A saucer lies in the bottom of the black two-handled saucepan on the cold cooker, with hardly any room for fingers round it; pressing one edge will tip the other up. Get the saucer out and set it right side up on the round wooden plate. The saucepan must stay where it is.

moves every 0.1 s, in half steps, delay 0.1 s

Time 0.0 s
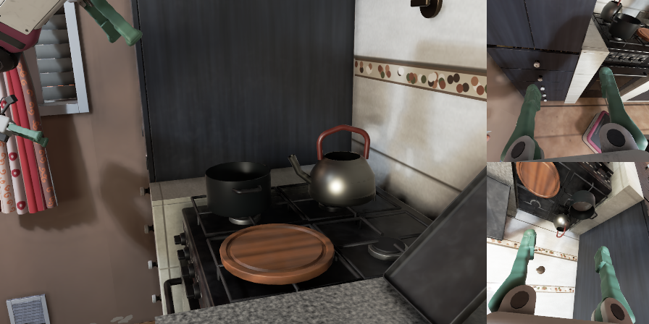C516 R448503461554577535449496586100e458467397 L346575586590543510527463411100e278550524

hold
R506500517505500507500
R514498547512502519500e527524525
R525504574518504532500e520524520
R535514588519506544500e518528512
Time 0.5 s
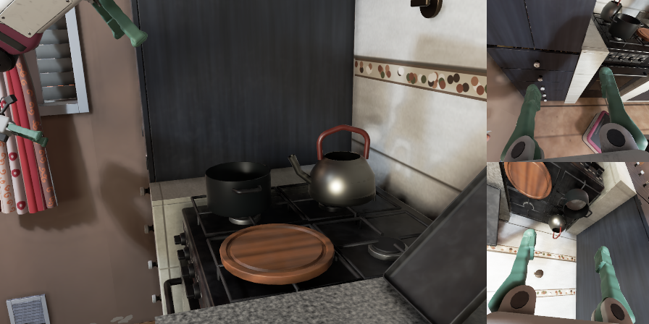C516 R451503470543581540452482586100e462472401 L346575586590543510527463411100e278550524

R543526590522508550500e520536512
R552538580520512552500e520552512
R556552568521512554500e523564509
R559564559522514552500
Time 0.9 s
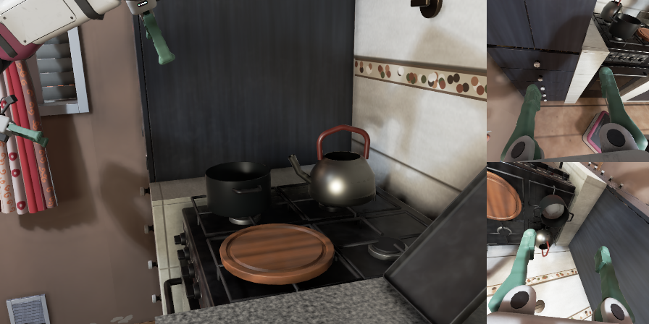C516 R462512487512585551472454584100e467483404 L346575586590543510528463411100e278550524

R560572547524516549500
R561576535528520549500
R559574521532524545500
R559568509533528538500
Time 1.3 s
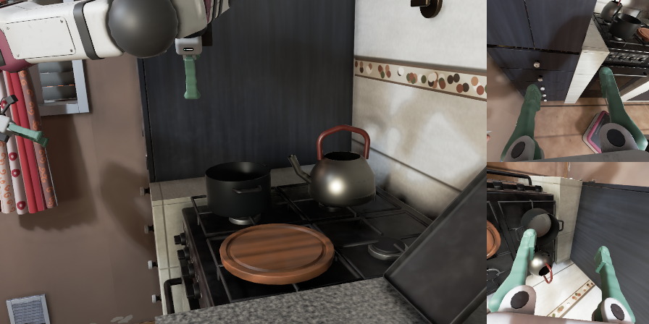C516 R474526495492576565501435576100e469497403 L347575586590543510528463411100e278550524

R560556499536532532500
R560544493538536528500
R561534487537542524500
R560524483535544520500
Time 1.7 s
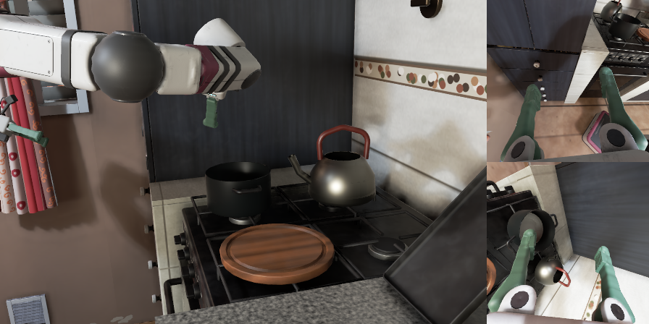C516 R489538494497550587539421547100e463512393 L347575586590543510527463411100e278550524

R558516477530546519500
R555510473528548519500
R551510472527550521500
R547512470523550523500
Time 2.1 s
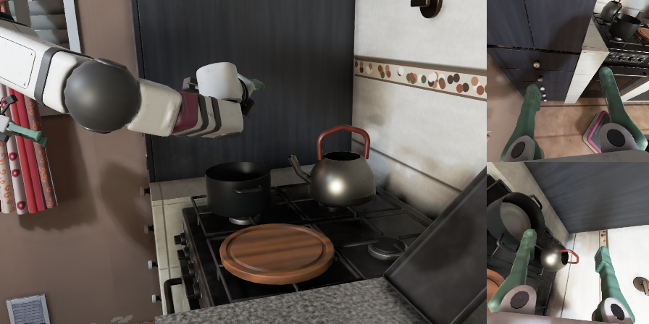C516 R500541488520533592559421515100e458517387 L346575586590543510527463411100e278550524

R539518471517546528500
R531522474514544531500
R521526477512542533500
R512534484509540539500
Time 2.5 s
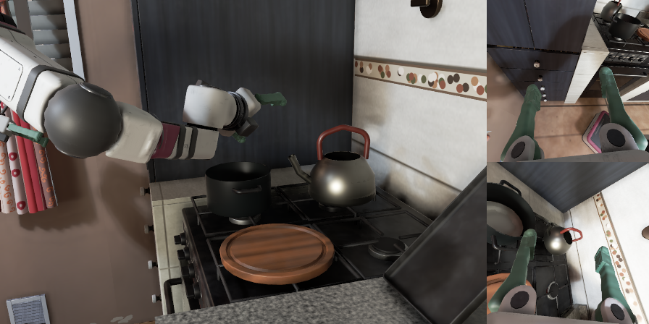C516 R508546481547529583576439478100e451526384 L346575586590543510527463411100e278550524

R499544492503536546500 L500500500
R486546504502530548500
R476550517498526551500
R467552530495520555500
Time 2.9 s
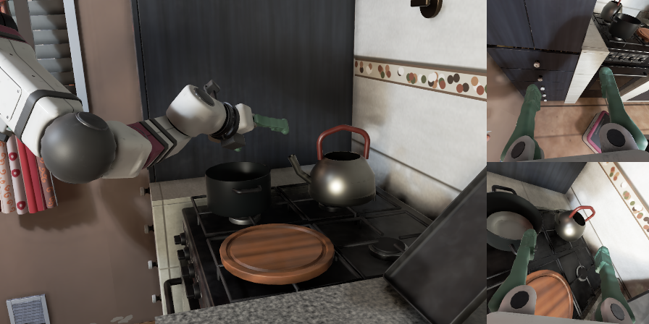C516 R507555481553543573584466459100e449533386 L346575586590543510527463411100e278550524

R463550543493514557500
R462546555489510558500
R468542566485508556500
R474536572481508557500
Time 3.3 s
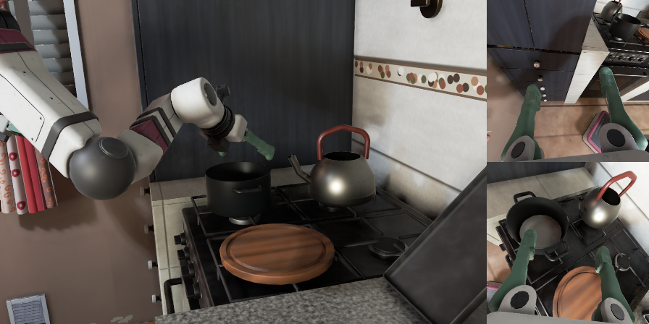C516 R498567494533569564586505450100e452546407 L346575586590543510528463411100e278550524

R479530573479506557500
R480522571476506553500
R480516565476504549500
R476510553477504545500
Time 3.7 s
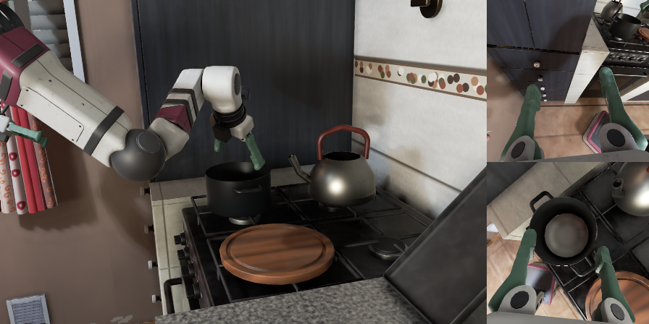C516 R494573510502587550577531443100e457546436 L347575586590543510528463411100e278550524

R475504539480502537500
R477500527485502528500
R482498516488502520500
R491498509493500511500
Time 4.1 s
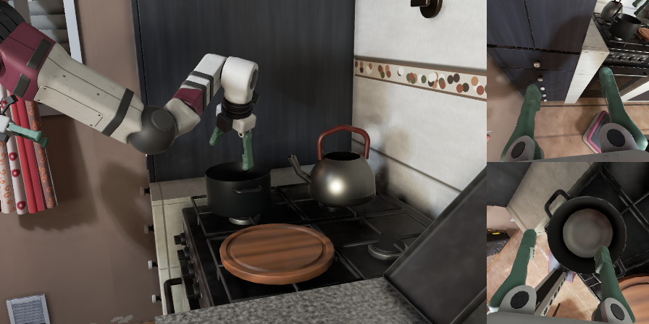C516 R489573517482590539567540438100e458541452 L346575586590543510528463411100e278550524

R495500505497500504500
hold
hold
R502500498500500500500
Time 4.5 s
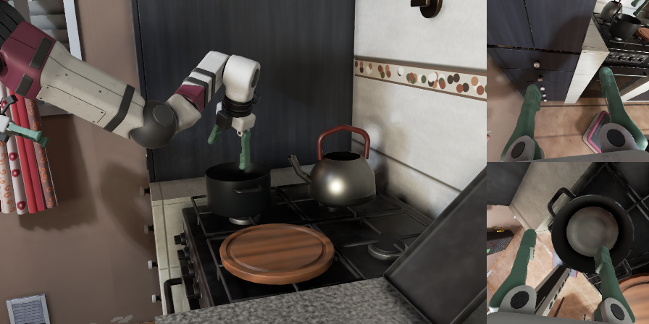C516 R488573518480590538567541437100e458540453 L347575586590543510527463411100e278550524

hold
hold
hold
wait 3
R500514498502500502500
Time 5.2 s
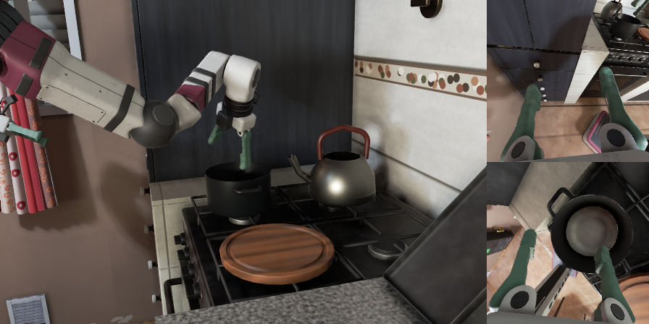C516 R488573518480590538567541437100e458540453 L347575586590543510527463411100e278550524

R502530498503500506500
R502546496505498507500
R503556494505498507500
R503554494503500508500
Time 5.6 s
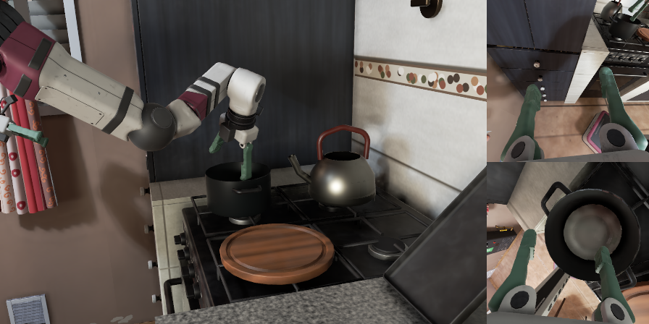C516 R488581517476588540565545439100e457541453 L346575586590543510527463411100e278550524

R500546496503500506500
R500540498500498504500
R500534500498498502500
R500526502498498500500
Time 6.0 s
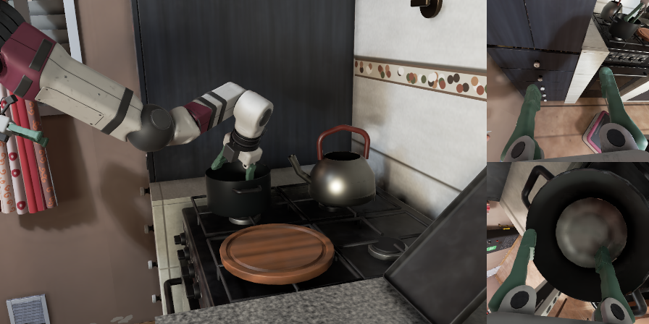C516 R489592516471587541564549440100e456541455 L346575586590543510527463411100e278550524

R500518500
R500512498498500500500
R500510498
R502508500
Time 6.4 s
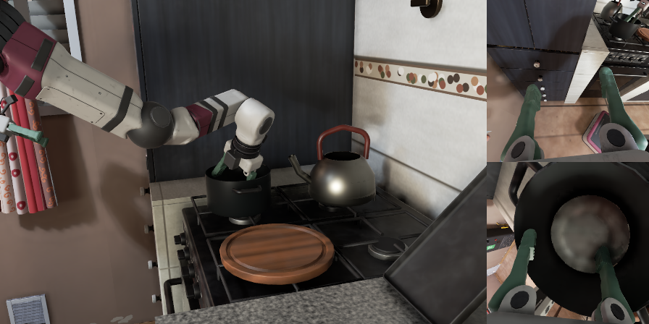C516 R489595516471587539564548440100e455541457 L346575586590543510527463411100e278550524

R500512500
R500514500
R500514502
R498514502
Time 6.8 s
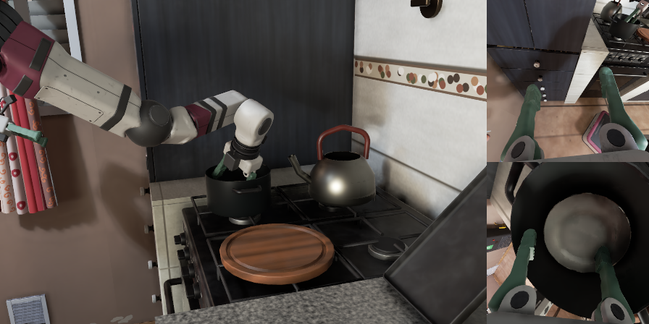C516 R489596516472588539564547440100e455541458 L346575586590542510527463411100e278550524

R498512502
R498512500500500502500
R498514500498500500500
R500514498496500498500
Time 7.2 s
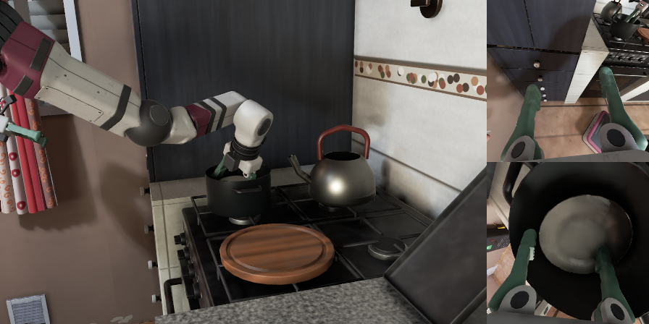C516 R489597517473589538565546439099e455541459 L346575586590542510527463411100e278550524

R500512496495500495500
R500514496493500493500
R500516498491500493500
R500516498491500493500
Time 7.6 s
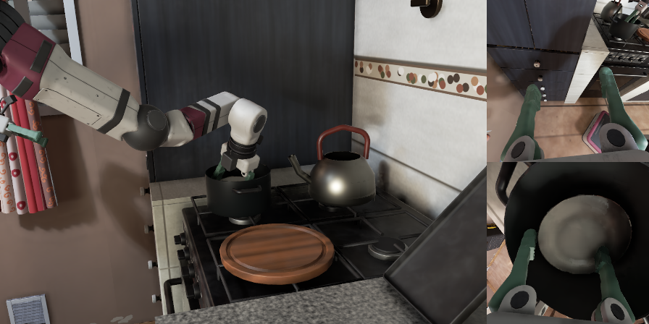C516 R489598517478592534567539437099e453543459 L346575586590543510527463411100e278550524

R498516498491500493500
hold
R498514500
hold
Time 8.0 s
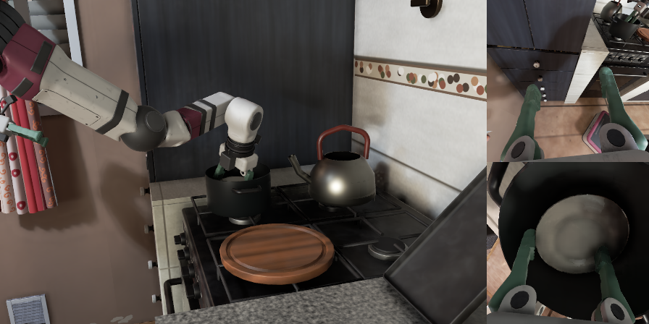C516 R489598516481594530569534436099e452543461 L346575586590543510527463411100e278550524

hold
hold
R498504498493500495496
R500494498489500489500
R502492498488502485500
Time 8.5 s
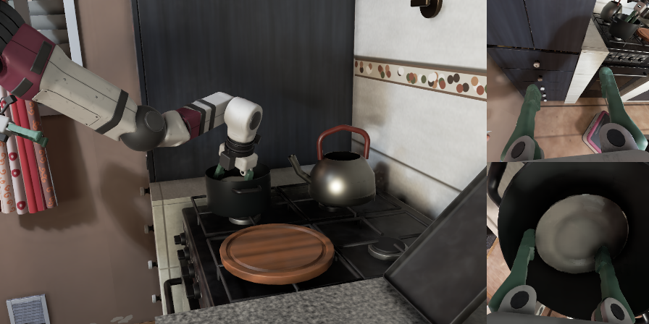C516 R489598516483594528569532435100e451544461 L346575586590543510527463411100e278550524

R502492498486502482500
R502492496483500480500
R502492496483498478500
R502492496483496476500
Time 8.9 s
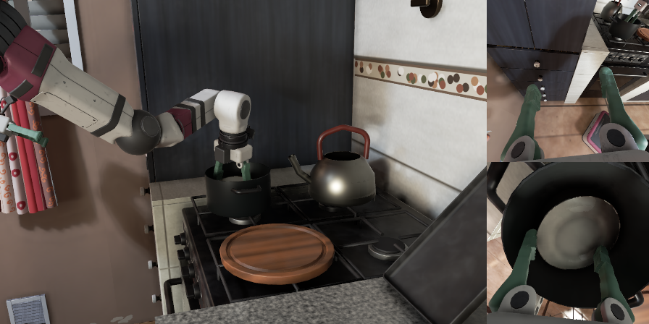C516 R489596516497599517573513432095e446546464 L346575586590543510527463411100e278550524

R502492496481494474500
R502490498479492472500
R502488498476490471500
R502486498478490470500
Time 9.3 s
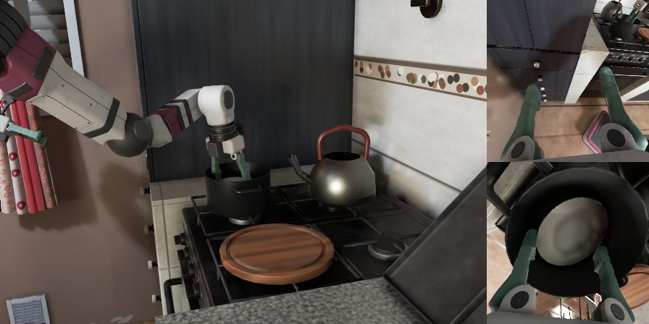C516 R490593515517599502576489436095e439548470 L346575586590543510527463411100e278550524

R504484500480488470500
R506478501480488468500
R506474503480488468500
R506472503482488468500
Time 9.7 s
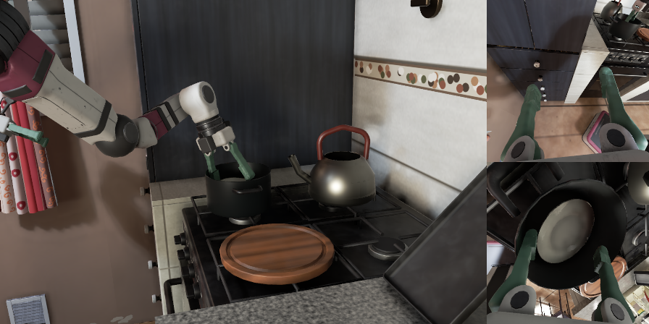C516 R490590516536593491576465445096e434549473 L346575586590543510527463411100e278550524

R504472503482488468500
R502472504484488470500
R503474506486490471500
R503478506486492471500
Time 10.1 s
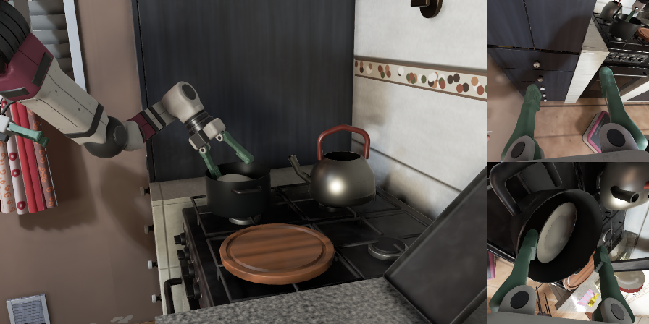C516 R492583517560578483568439460095e426550476 L347575586590543510527463411100e278550524

R502486502489494475500
R504498500494498487500
R506510497
R506514497
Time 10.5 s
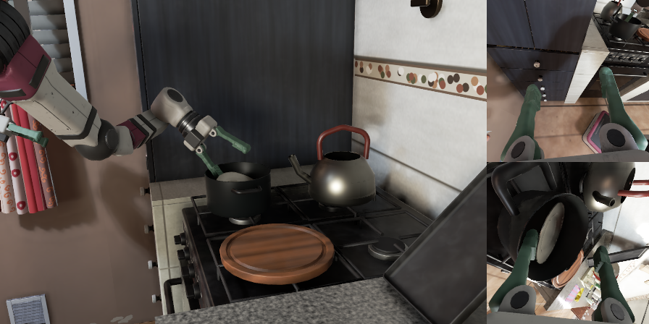C516 R492581517571567480560427467095e423551477 L346575586590543510527463411100e278550524

R505514495500500500460
R506508497500500500460
R506502497498500500460
R504500500500500502500
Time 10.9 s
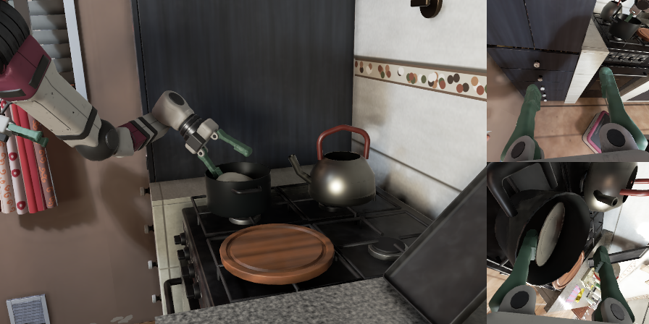C516 R493582517571568480560427466095e424551476 L346575586590543510527463411100e278550524

R500502500503500506500
R496506500505500509460
R494510503507500511460
R492512503508500513460
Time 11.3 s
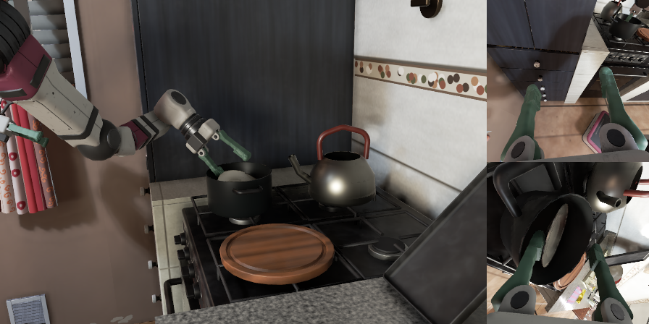C516 R493583517568571482563430465071e424551476 L346575586590543510527463411100e278550524

R492512503508500515460
R490512503508500515460
R491512505508500515460
R491512505508500515465
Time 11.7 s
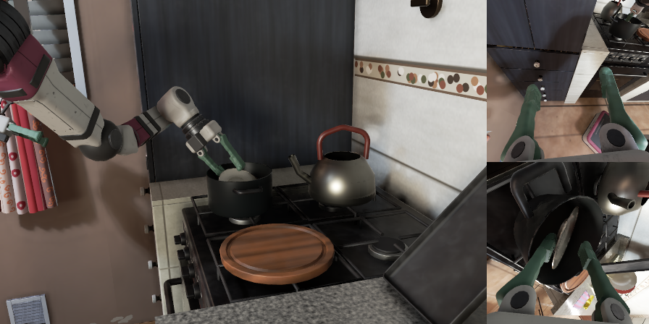C516 R491586518560579486570440461035e425551475 L346575586590543510527463411100e278550524

R491510505508500515500
R491512505508500515500
R489510507510500513500
R489508505508500513500
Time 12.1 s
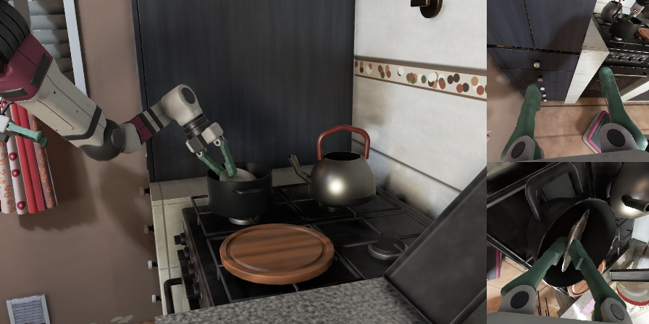C516 R488589520549587492577453457004e427551475 L346575586590543510527463411100e278550524

R491508505505500511500
hold
hold
R498502500500500502500
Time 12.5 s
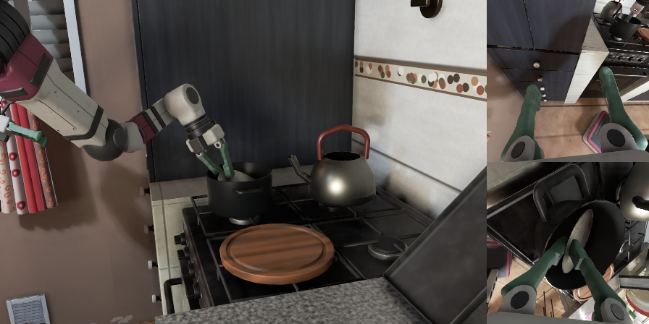C516 R487590520544590495579459456003e428551474 L347575586590543510527463411100e278550524

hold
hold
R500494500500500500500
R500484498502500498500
